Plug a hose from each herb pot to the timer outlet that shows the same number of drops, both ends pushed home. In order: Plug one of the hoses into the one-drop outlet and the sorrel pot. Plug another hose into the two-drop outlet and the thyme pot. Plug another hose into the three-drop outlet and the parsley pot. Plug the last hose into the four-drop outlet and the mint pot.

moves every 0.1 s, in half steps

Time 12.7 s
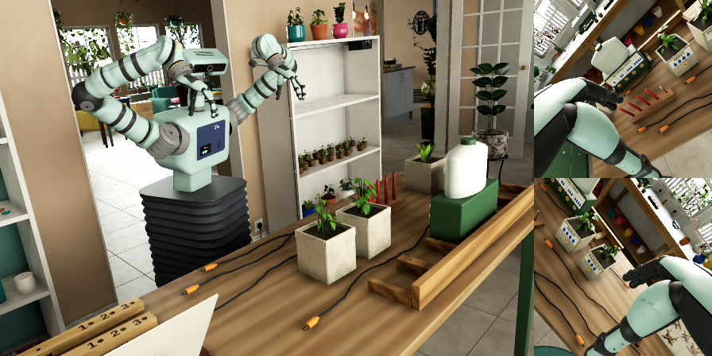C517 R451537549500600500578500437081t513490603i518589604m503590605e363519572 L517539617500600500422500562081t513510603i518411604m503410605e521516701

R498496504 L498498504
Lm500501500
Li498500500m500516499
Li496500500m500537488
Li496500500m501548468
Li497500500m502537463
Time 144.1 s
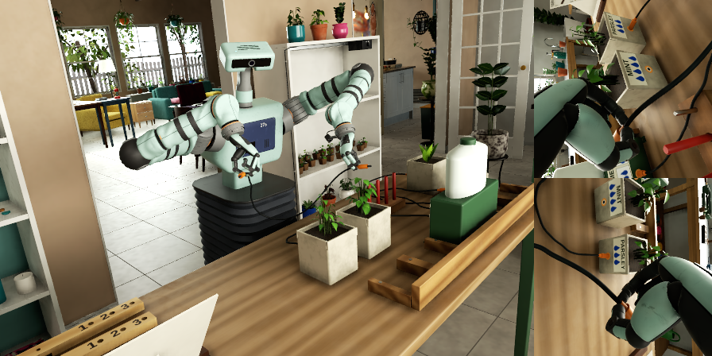C517 R476580527470590469593521471000t515530590i516546592m506538554e399561546 L564595569547586484540495592000t514470591i516455592m506462554e589529656

L501500498502500501500 B530488509
B541484511
B547481513
R502502494 B545482513
L498494504 B537485510
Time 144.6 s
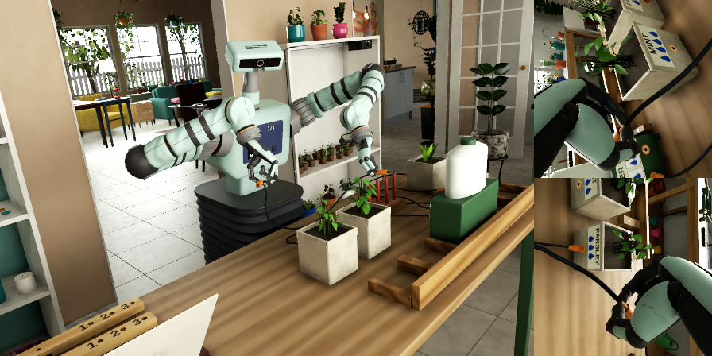C517 R490582503471591469594522475000t515530590i516546592m506538554e411561521 L576597549548587487536494593000t514470591i516455592m506462554e595530639

B524490507
B510496503
hold
hold
hold
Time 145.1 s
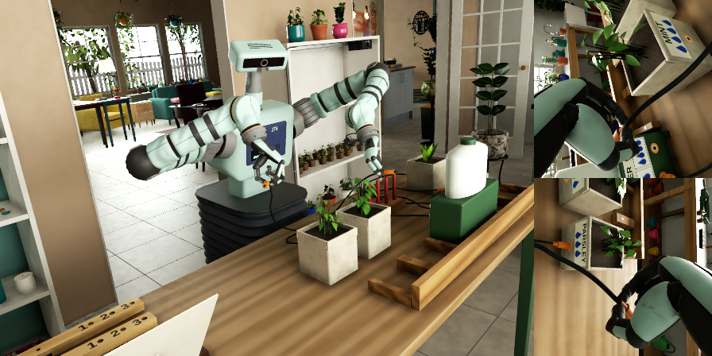C517 R492580500472590468595521476000t515530590i516546592m506538554e414560514 L578595547548587486535495594000t514470591i516455592m506462554e598529635

hold
hold
hold
hold
hold
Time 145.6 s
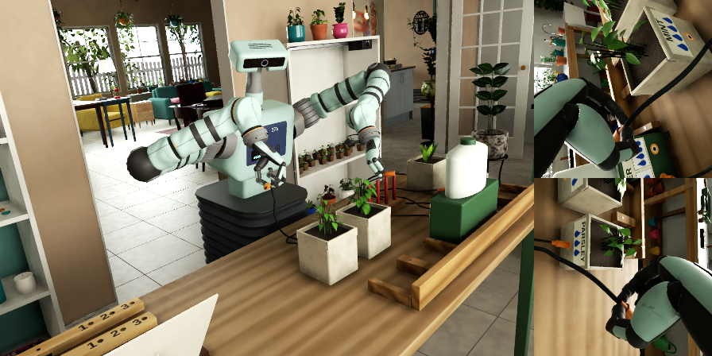C517 R493581498472591468595521476000t515530590i516546592m506538554e414561514 L578596545548587487535495594000t514470591i516455592m506462554e598529634

hold
hold
hold
hold
hold
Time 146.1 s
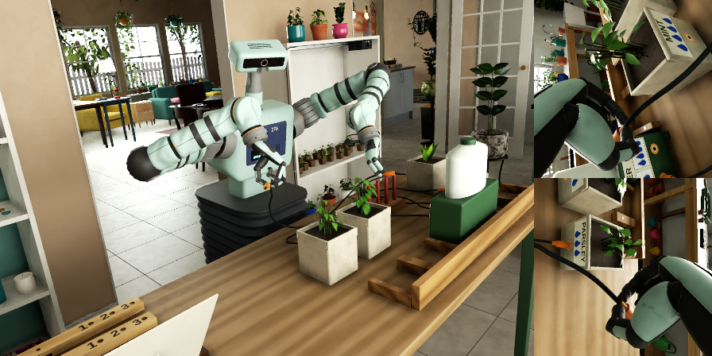C517 R493581498472591468595521476000t515530590i516546592m506538554e414561514 L578596545548587487535495594000t514470591i516455592m506462554e598529634

hold
hold
hold
hold
hold
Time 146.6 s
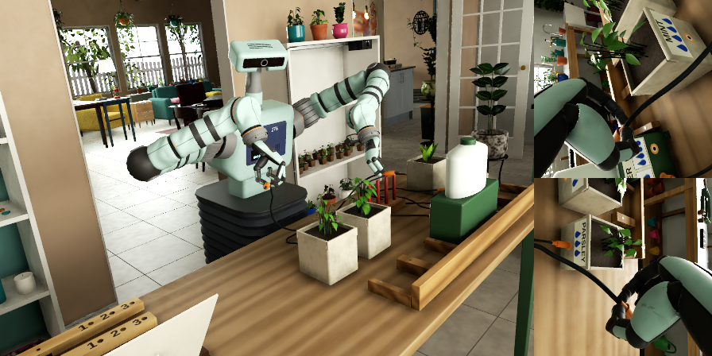C517 R493581499472590468595521476000t515530590i516546592m506538554e414561514 L578595545548587487535495594000t514470591i516455592m506462554e598529634

hold
hold
hold
hold
hold
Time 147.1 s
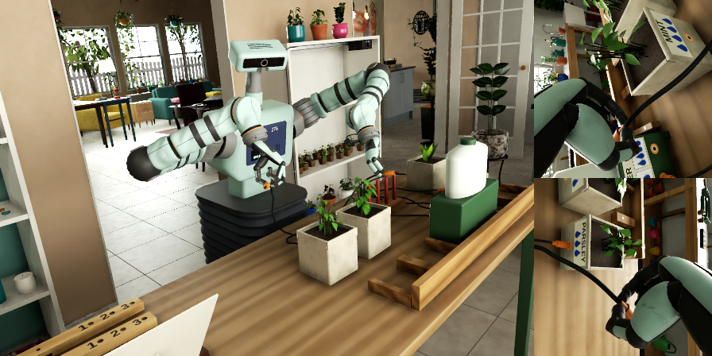C517 R493581499472590468595521476000t515530590i516546592m506538554e414561514 L578595545548587487535495594000t514470591i516455592m506462554e598529634

hold
hold
hold
hold
hold
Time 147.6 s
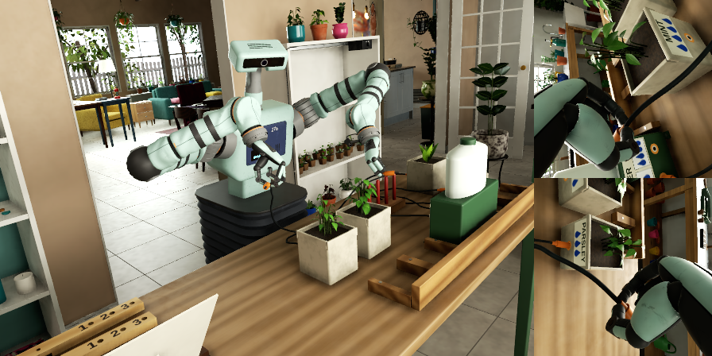C517 R493581499472590468595521476000t515530590i516546592m506538554e414561514 L578595545548587487535495594000t514470591i516455592m506462554e598529634

hold
hold
hold
hold
hold
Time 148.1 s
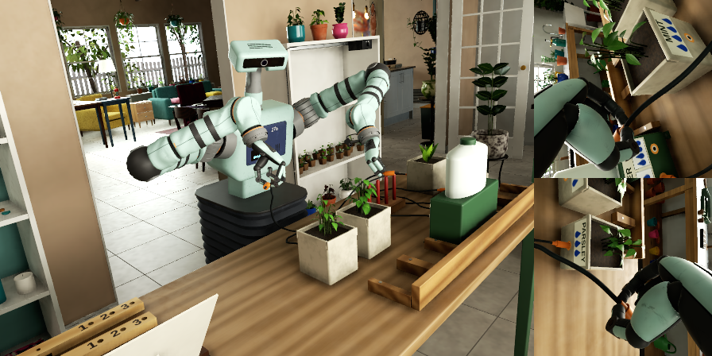C517 R493581499472590468595521476000t515530590i516546592m506538554e414561514 L578595545548587487535495594000t514470591i516455592m506462554e598529634

hold
R512484507502494501500 L500496496500506500500
R529470514506486502500 L500496489500512500500
R547454522510478502500 L501498481501516503500
R562440528512470503500 L504500476503522503500
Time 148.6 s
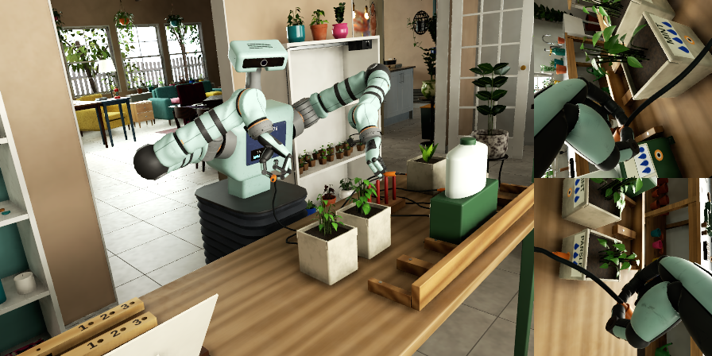C517 R498575501474592470596523486000t515530590i516546592m506538554e422559511 L578595542546587484542494591000t514470591i516455592m506462554e598530633

R572430535514466504500 L504502474502526501500
R578424537516464504500 L506506474501526503500t502494497i501505497
R579424539516464502500t501505498 L507512477501526503500t502493497i501506496
R581424540514466502500t501506497i501494497e607466504 L508518480499524502500t502492497i501507496m500500499
R580424542513468501500t501507497m500500499 L511526485501522503500t502492496
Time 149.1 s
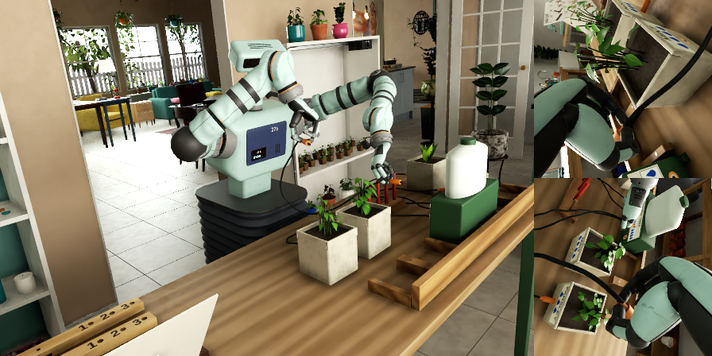C517 R520556511479595476594526522000t515530590i516545592m506538554e449549509 L580599535539589475563494578000t514470590i516455592m506462554e599536630

R578424541510472502500t501508496i501493496 L514532488502520501500t502491496i501508495
R577424543508480501500t501509496i501492496 L516540494500518500500
R576424547506486500500i501492495 L520550500500514500500i501509495
R571424549503492499500 L524564506500510500500
R563424550 L527578513i500507495e509554499
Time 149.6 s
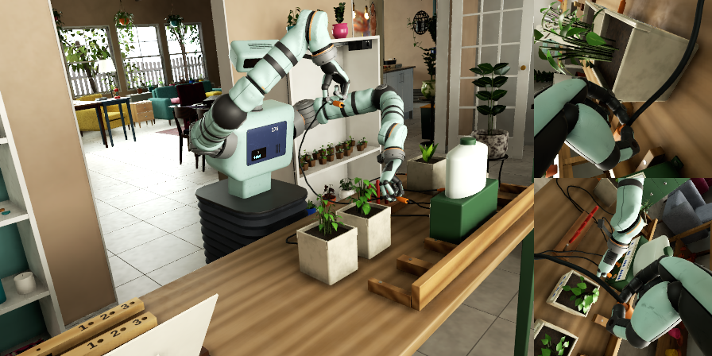C517 R542535523481596480588526541000t515530590i516545591m506538553e474531520 L585613532534589471574493567000t514470591i518456592m506462553e602550628

R544436545 L529580519t501493497i499507496e508550506
R523452533 L526572522t501496498i499504498e508550508
R509470521t501508496i501493496 L518556518500500500500i499504498e506542507
R499482513t501505498i501495498 L510534513m500500501
Rt501504498i501496498 L503516508t501495498
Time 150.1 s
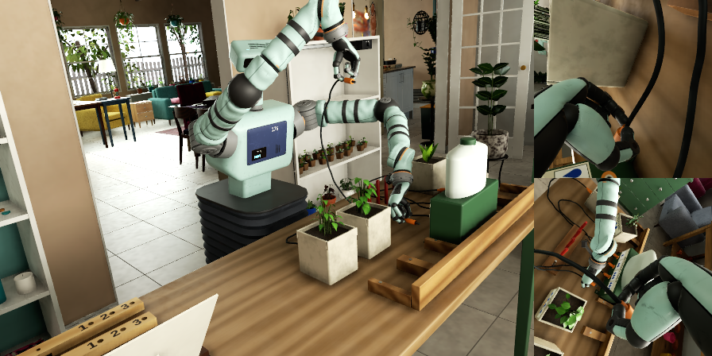C517 R549524531482596479588526541000t515530590i516545592m506538553e482522530 L592631537534589471574494567000t514470591i516455592m506462553e604560630

Rm500500501
hold
hold
L497496501
hold
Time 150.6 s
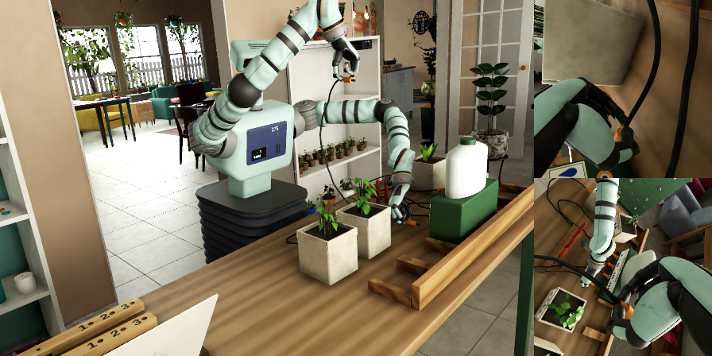C517 R549524531482596479588525541000t515530591i516545592m506538554e482522530 L592631537534589471574494567000t514470591i516455592m506462554e604561631

R496498500
R494498500
hold
hold
hold
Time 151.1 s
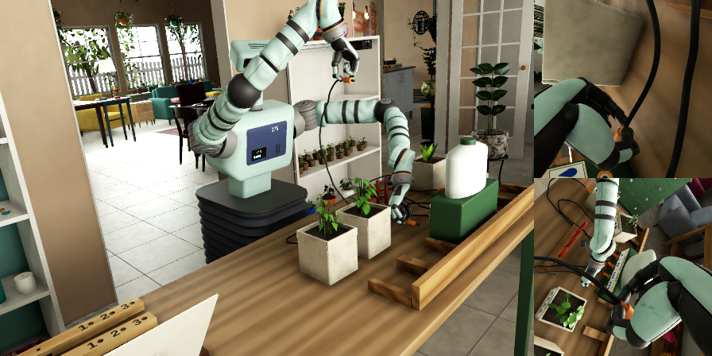C517 R549524531482596479588525540000t515530591i516545592m506538554e482522530 L592631537534589471574494567000t514470591i516455592m506462554e604561631

hold
L511494494500498500500
L526494485500496500500
L527494481500494500500
L525494482i501505497
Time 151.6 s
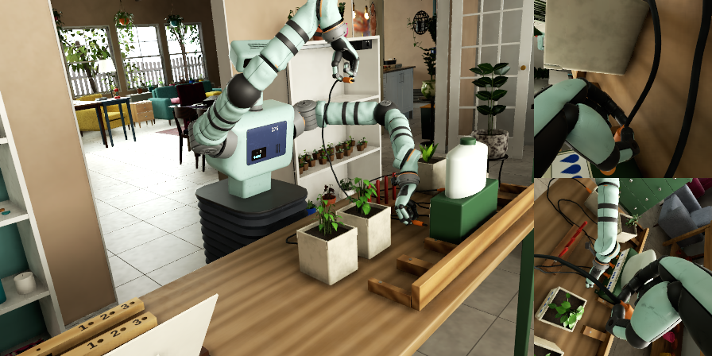C517 R549524531482596479588525540000t515530591i516545592m506538554e482522530 L597631534535590472572494569000t514470591i516455592m506462554e603563629

L517494485
L511496489
L508496492
L506496492
L506496492
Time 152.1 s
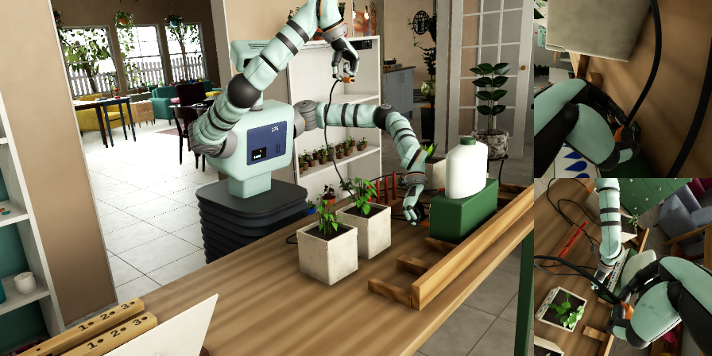C517 R549524531482596479588525540000t515530591i516545592m506538554e482522530 L601631531535590472572494569000t514470591i516455592m506462554e602566627

L508496492t501494498
L509496493t501493497i501506497
L510498491m500500499
L509500493t501492497i502507496
L511496494t500491496i502508495
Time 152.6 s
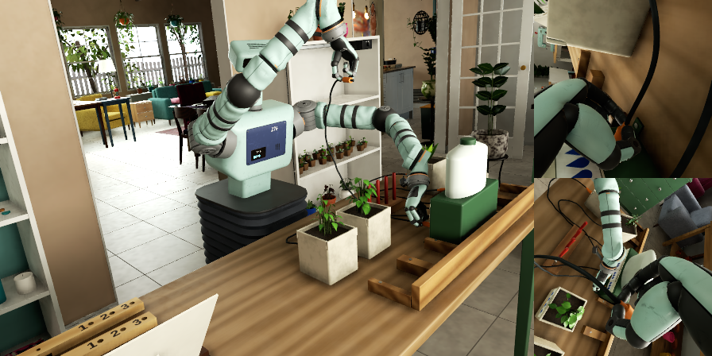C517 R548524531482596479588525540000t515530591i516545592m506538554e482522530 L602631529535590472572494569000t516470590i516455592m506462553e601567625

L512496492t500490496i501509495
L512498492
L513498490
L514496488t498491496
hold
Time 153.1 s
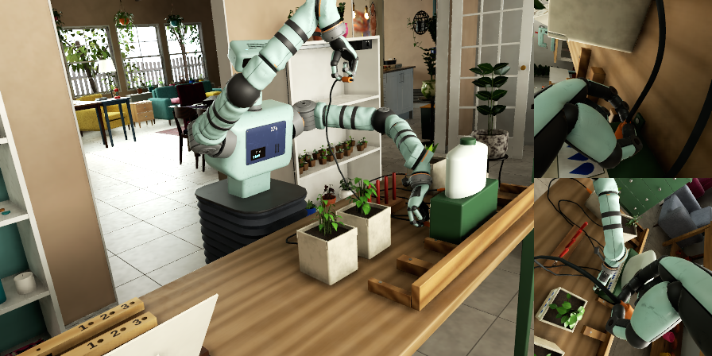C517 R548524531482596479588525540000t515530591i516545592m506538554e482522530 L604630529535589472572494569000t518469590i519455592m506462553e601568624

hold
L509498495
hold
hold
hold
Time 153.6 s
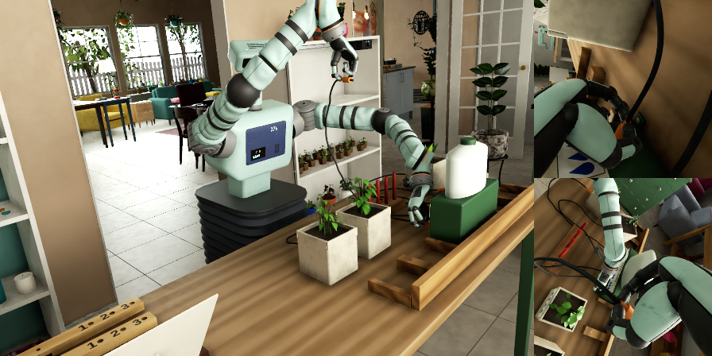C517 R548524531482596479588525540000t515530591i516545592m506538554e482522530 L604631528535589472572494569000t518469590i519455592m506462553e601569624

hold
hold
hold
L505496498t498493497i498507496m500500501
L502496501t497499499i497500498m500501504
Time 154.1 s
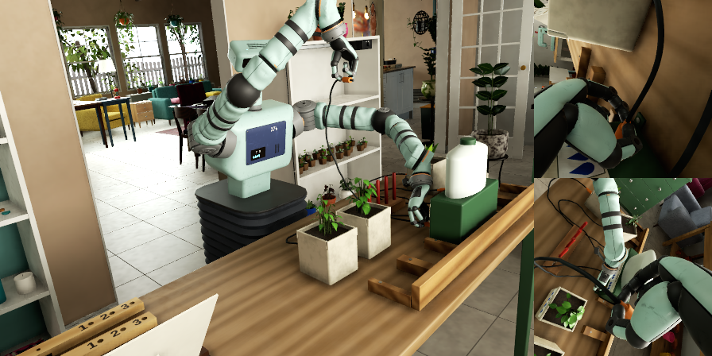C517 R548524531482596479588525540000t515530591i516545592m506538554e482522530 L604631528535589472572494569000t517469590i519455592m506462553e601568624

L499498502t497506501i496493499m500500505
R497500501 L497494501t498508502i497490500m500502507
R490516498 L497486497t498509502i497490501m499501506
R483536495500504500500 L497478492t499505500i497490501m499500505
R476560496498518495500t501505498e471556451 L493470495t500502499i499497500
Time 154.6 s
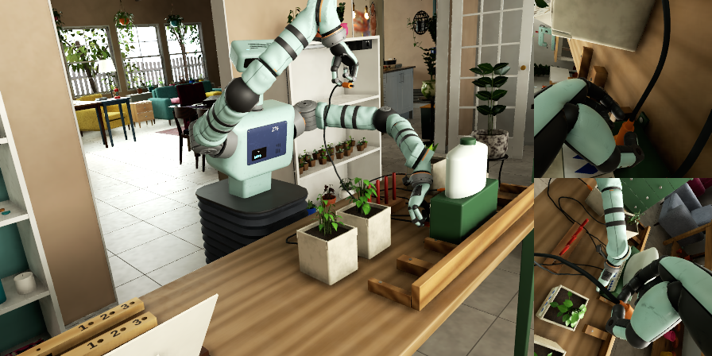C517 R548529530482596479588525539000t515530591i516545592m506538554e479526526 L604629528535589472572494569011t514477591i514444591m505464561e601567624

R473582502495532491500t501506497i501495497 L492462503t500500499
R475596513494540489500t501507497i501494497 L490458518i500502500e508468512
R480602526490540487500t501508496i501493496m500500499 L487454531501500503500
R486608538488530488500t501509496i501492496 L487454542502500505500
R492610544486518488500t501509495i501492495e489566480 L484454550501500507500
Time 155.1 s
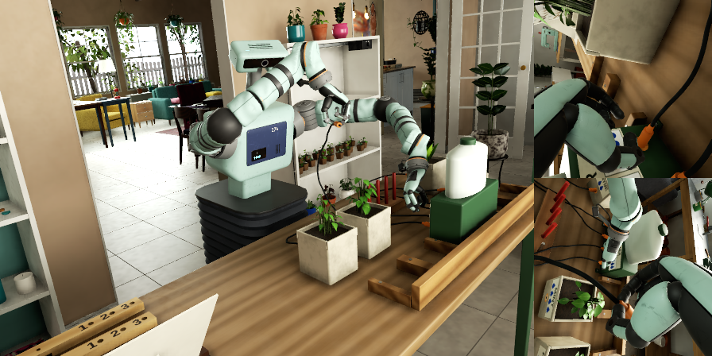C517 R542556534485596476598517506000t515530591i516545592m506538553e468543514 L601618533534590473572494569012t514477590i514443591m505463562e604558630

R495610548486502488500e498578484 L478456554502498510500
R494610545485488489500e502584490 L471456553504498512500
R493612543487474490500e499602493 L465458548504500512500
R492612540489464491500e490622498 L459458541504500512500
R491610533491458490500t501507497i501494497e478634506 L451460534504500512500
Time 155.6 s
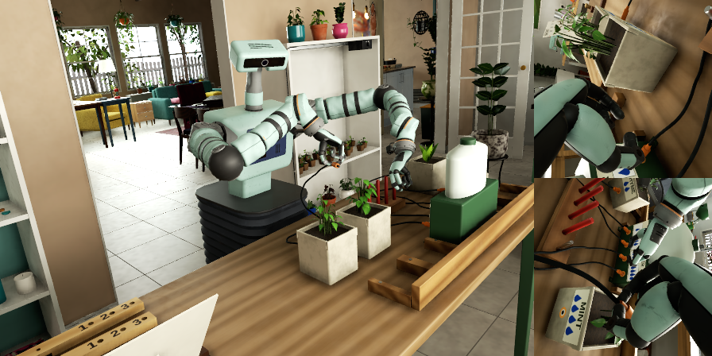C517 R541588545500593463598507519000t515530590i516545591m506538553e466568511 L593607546525594475571500570012t514477590i514443591m505463562e606549643

R489608526491454490500t501504498i501496498e462634514 L447460523504500510500
R486610518492452492500e444630524 L440462509504500510500
R484608513494454493500m500500501 L432462497502500510500
R484604506498460495500t501505498 L430464486501500507500
R484592502499468497500t501506497i501495497 L434468477502500505500
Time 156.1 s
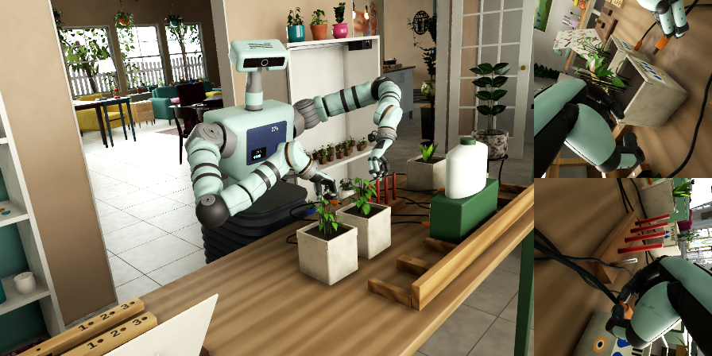C517 R539618550523590463582502558000t515530591i516545592m506538553e451600517 L576597548517596477571505570012t514477590i514443591m505463562e605541642

R487568499498480499500t500505498 L449476477
R493542497498490499500i500496498 L465484481
R497520501 L482492490
R499504502
Rt501505498
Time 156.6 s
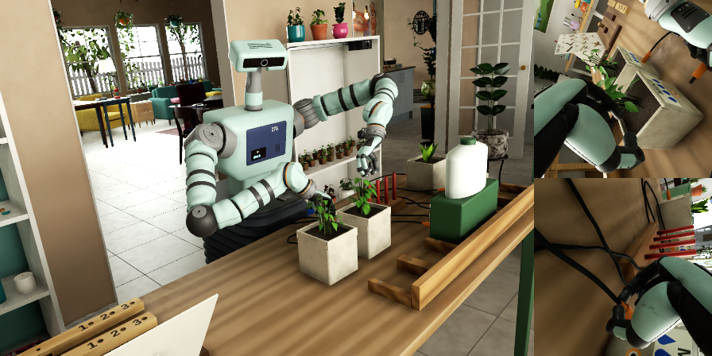C517 R537630549528589465575502566000t514530591i516545592m506538554e445607521 L568594543516596478571505571012t514477590i514443591m505463562e602539636

hold
hold
L497496501
R499496502
R501496503 L496494500
hold
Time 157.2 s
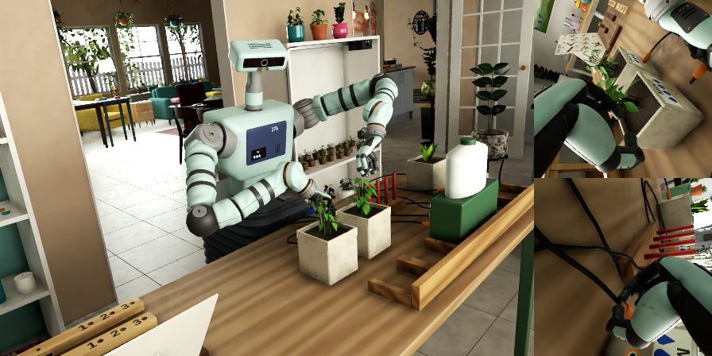C517 R538629549528589465575502566000t514530591i516545592m506538554e445606521 L568594543515596478571505570012t514477590i514443591m505463562e602539636

hold
hold
R502500486505504504500 L485512505497500497500t500496500i500505500
R505504472511510509500 L468526504494500493500e489490485
R507504468511510509500 L439532496487502484500e478476465
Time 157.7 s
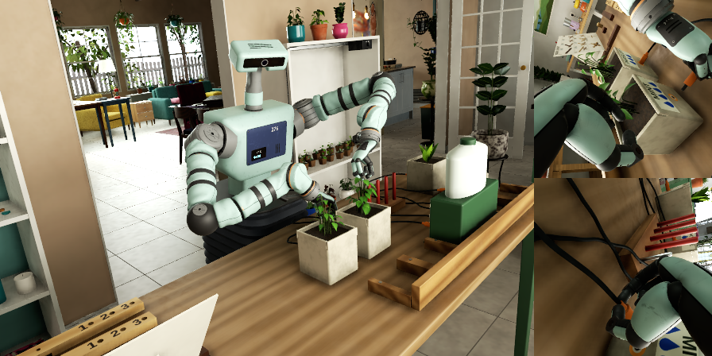C517 R539631546522592469578502562000t514530591i516545592m506538554e445605520 L563598543520595474571504570007t514475590i515447592m505463562e601537634

R506502470510508508500 L416536484482504475500t500498500i500505500e470484442
R505500478504506506500 L420540462476506470500t500498500i500505500
R508498486 L443542446472506469500i500505500
R510498491 L484536450479502478500t500498500i501505500
R509496495 L521524465489500489500t500498500i501505500
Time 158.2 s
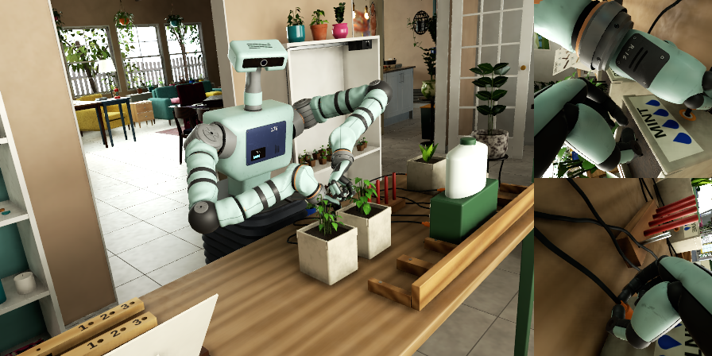C517 R540631540518594470580504560000t514530591i516545592m506538554e447603519 L549607532538581456575501567000t515472590i516456588m505463562e594543618

R505496498 L531522483495500496500t500497500i500502502
L524528490t500496500i499500503
L519520491t500496500
Lt500495500
hold
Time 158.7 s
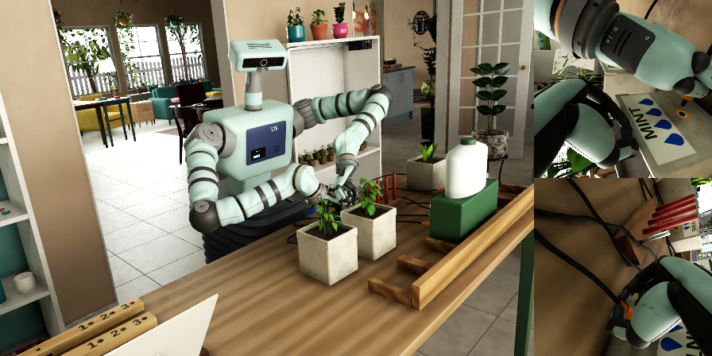C517 R541631540518594470580504560000t514530591i516545592m506538554e448603519 L552610530539580455575501566000t514467591i516457591m505463560e595547617

L506506500t500495500
L506506500t501499499i501502499m500500502
L507512499t501496497i501506497m500500499
L507518499t502493495i502509495m500500498
R502500501 L509522499m500500498
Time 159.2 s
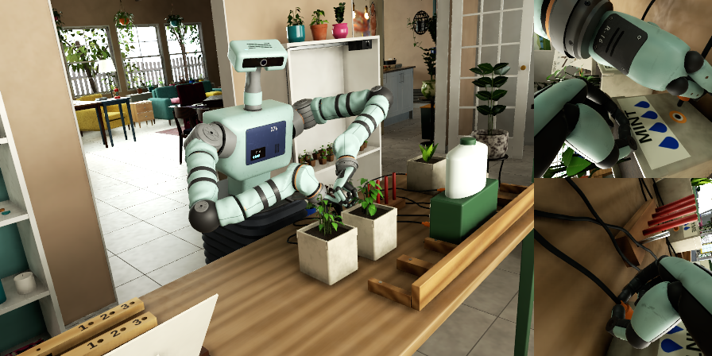C517 R541631540518594470580504560000t514530591i516545592m506538554e448603519 L552612530539580455575501566000t513466589i516458590m505463559e595548617

R503500499503500499500 L511524500m500500497
R504500495507500494500 L512526498
R505502493512500488500 L510520496m500500497
R502498496516500483500e473528517
R500496500517500481500 Lm500500498
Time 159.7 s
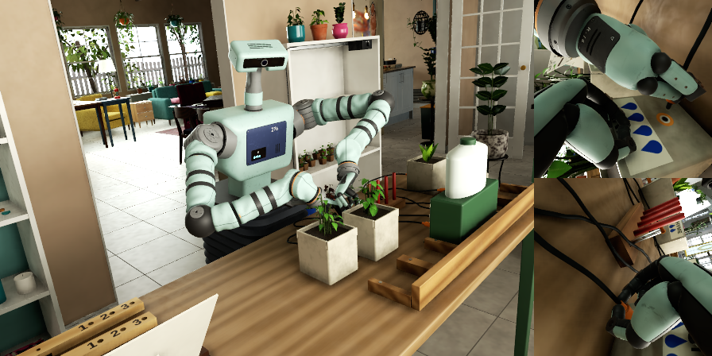C517 R542632539527594480580489559000t514530591i516545592m506538554e444607521 L553616530539580455575501566000t513466589i516459590m505463556e596552617

R501496498513500484500 Lm500500498
R504498495507502488500 Lt503494497i501505497m500500498
R507498494 Lt502498500i500501500m500500498
R508498492501500498500 Lt502499500m500500499
R508498492 Li500500499m500500501
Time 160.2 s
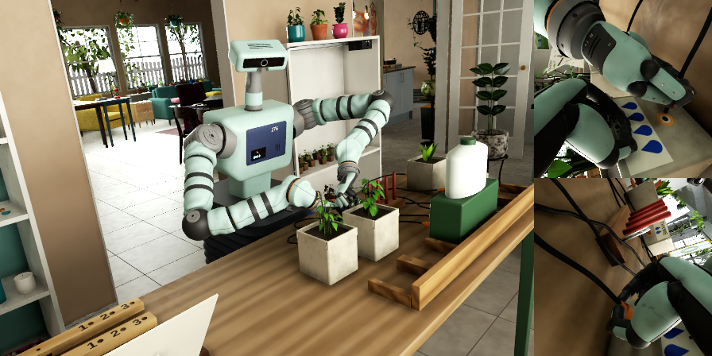C517 R544632537534593485579480558000t514530591i516545592m506538554e441610523 L553616530539580455575501567000t514467590i516458591m505463553e596552617

R505496493 Li500501499m500500503
R503496493
R502496494
R502498496 Lm500500502
R501498498t501506497i501495497
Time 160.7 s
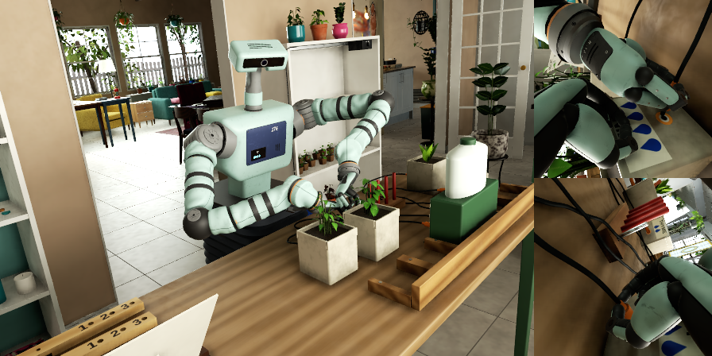C517 R545631536534593485579480558000t515530591i516545592m506538554e442609522 L553616530539580455575501567000t514467590i516458591m505463556e596552617

Rt501507497i501494497
Rt501508496i501493496m500500499 L499498502
hold
Rt501506498i501495498
Rt501505498i501496498 L500498504
Rm500500501
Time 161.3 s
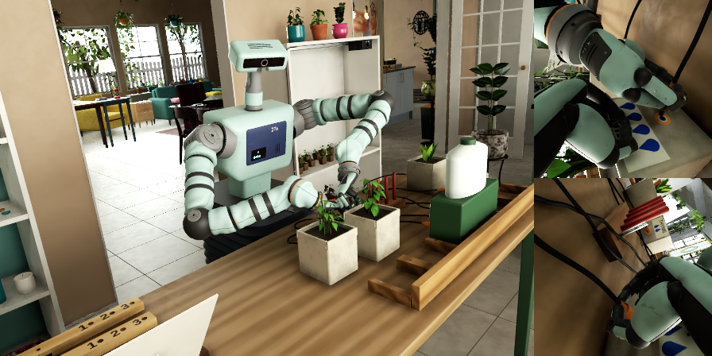C517 R545631536534593485579480558000t515530591i516545592m506538553e442609522 L553616530539580455574500567000t514467590i516458591m505463557e596552617

hold
hold
R491496511499500502500 L504494517t501500499i501500499m500500501
R485494520498498504500 L510490532t500504500i499494501m500500502
R488492523492496508500 L513488540t500509501i498488501m500499503
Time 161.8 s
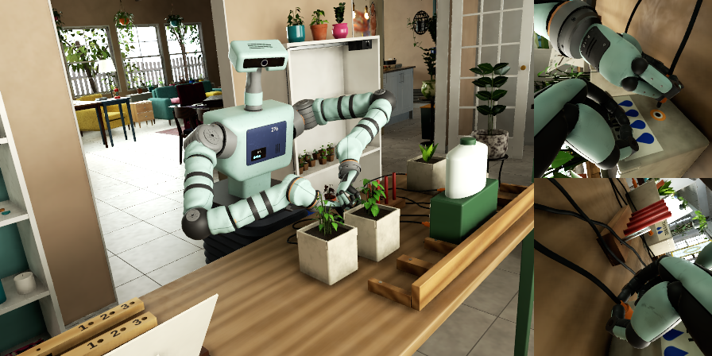C517 R543631538532593484579483559000t515530591i516545592m506538554e441609522 L555615534539580455574501567000t514469590i516455591m505463558e598551620

R494492524488494514500 L519486543501498498500t500510501i499487501m500500505
R500494522483490519500 L529478545505496498500i499491500m500501503
R502494520483490519500 L539472547510494498500m500500502e509448541
R501494518487492516500 L546468545512492498500t500501500m500500501
R499494513488494512500 L550466541512490498500
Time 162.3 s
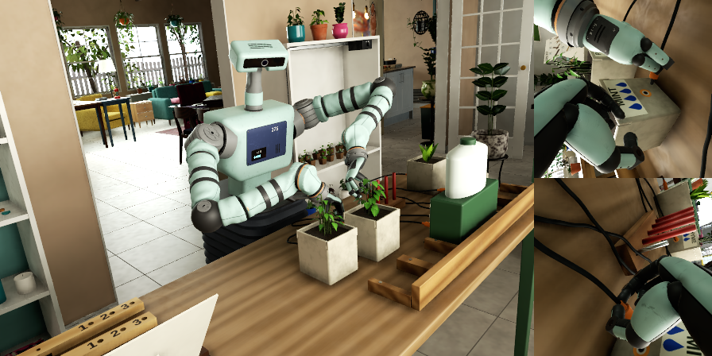C517 R542630543519594473575504566000t515530591i516545592m506538554e449603518 L565609546543582463571495570011t514477591i515444592m505463562e601542632

L554470516512490498500
R498496504 L552478489512492496500
L542486478510494498500
L526492480505494498500
L511496489
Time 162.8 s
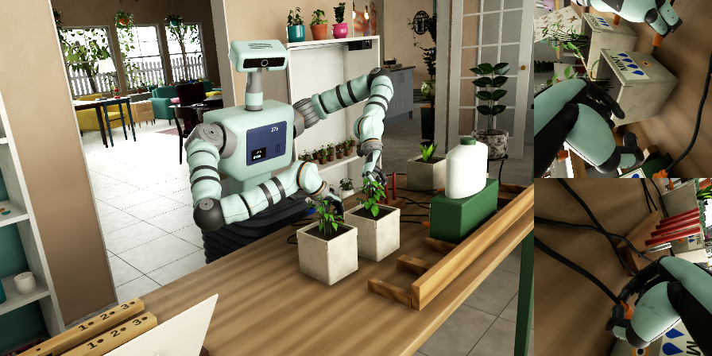C517 R542630543518594471574506566000t515530591i516545592m506538554e451601518 L577605544546584472566488574011t514477591i515444592m505463562e599534633

hold
L498496504500500500500
hold
L499498502
hold
R499496502 L499496502
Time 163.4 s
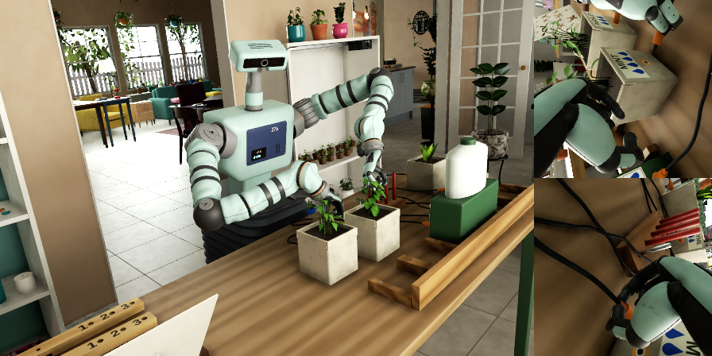C517 R542630543518594471574506566000t515530591i516545592m506538554e451601518 L577605544546584472566488574011t514477591i515444592m505463562e599533633

R499494502e508508492 L497494501e500504500
Re511514485 Le502508501
Re512516481 L499496502e504514502
Re516516478 Le505516504
Re516518476 Le507522505
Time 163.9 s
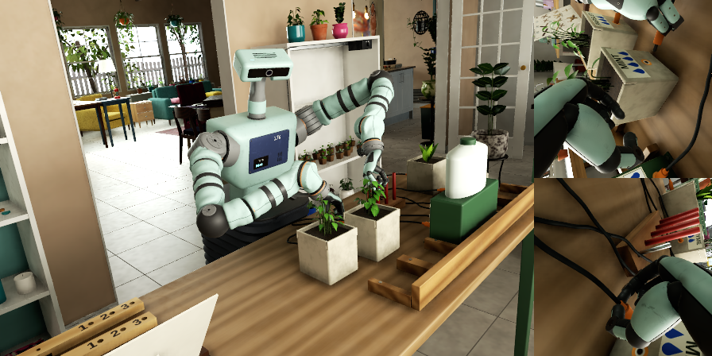C517 R542630543518594471575506566000t515530591i516545592m506538554e453605514 L577605544546584472566488574011t514477591i515444592m505463562e600536634

Re516518476 Le507524503
Re517516479 L497494503e506522502
R497496501e515514480 L497498503e506522500
Re513512484 L499498502e504520500
R499498502 L499498502e503516497
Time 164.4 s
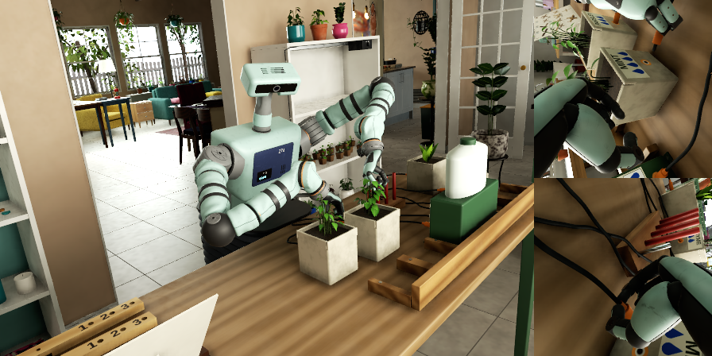C517 R542630543518594471574506566000t515530591i516545592m506538554e457609508 L577605544546584472566488574011t514477591i515444592m505463562e601542636

hold
hold
hold
hold
L500500500
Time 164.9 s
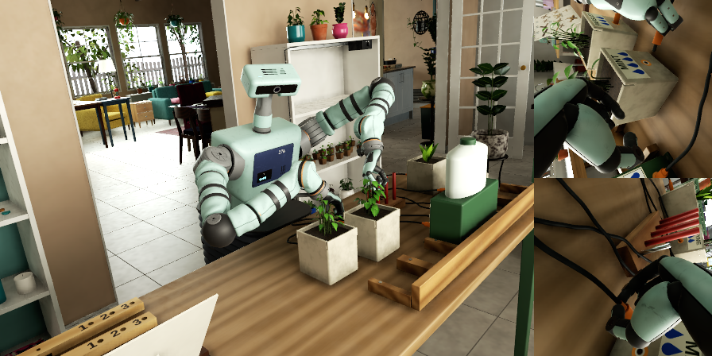C517 R542630543518594471574506566000t515530591i516545592m506538554e457609508 L577605544547584472566488574011t514477591i515444592m505463562e602542636

hold
R501498503 L499498502
R502498505 L502498505 B500498500
R503498508 L503498508 B500497499
R505498509 L505498509 B500496499
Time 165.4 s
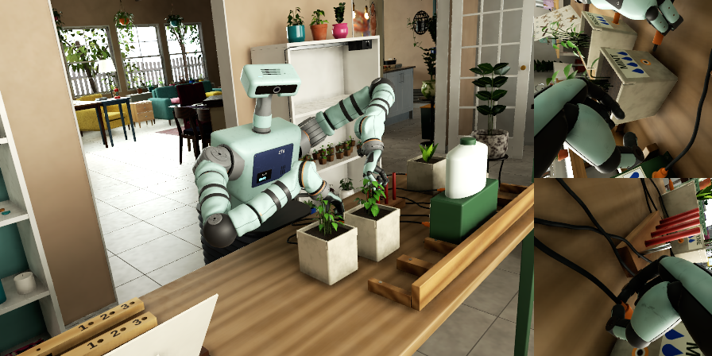C517 R542630543518594471575506566000t515530591i516545592m506538554e457609507 L577605544546584472566488574011t514477591i515444592m505463562e601543636

R509498510500498500500 L509498510 B500494499
R512498512 L510498513 B500492499
R512496512 L512496514 B500491499
R514496514 L515498515 B500491498
R516498518 L516498518500498500500 B500490498
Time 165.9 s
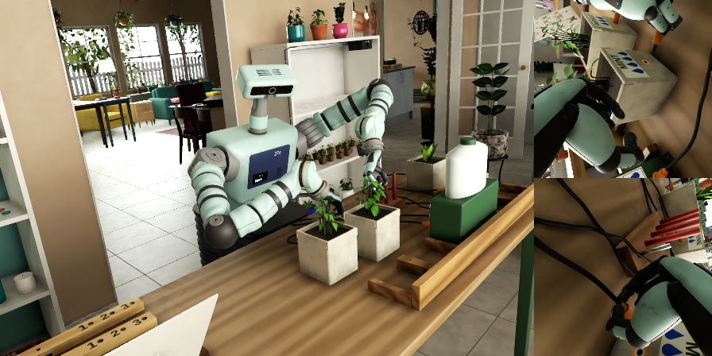C517 R542630543518594471574506567000t515530591i516545592m506538554e459609506 L577605544546584472566488574011t514477591i515444592m505463562e600544637

R520498519 L519498521 B500488498
R521496522500498500500 L521498522 B500487498
R521496522 L521498522 B500486497
R523498523 L523496523500498500500 B501486497
R523498523 L522496524 B501485498
